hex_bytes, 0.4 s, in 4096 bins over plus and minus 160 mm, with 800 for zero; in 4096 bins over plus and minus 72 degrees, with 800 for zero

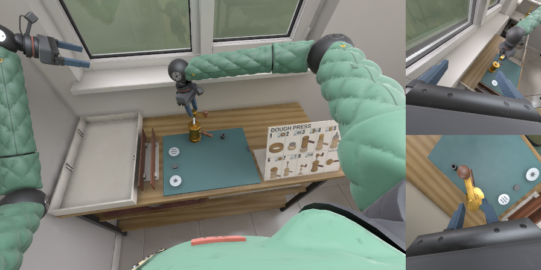R -45 620 603, 22 97 -10, -42 0 -91, 39. L -447 366 635, 72 51 47, 54 2 -84, 110. Camera 850, 0 80 60, 100 0 0

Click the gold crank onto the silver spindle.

802801804800800800FFF8038067FD800800800000
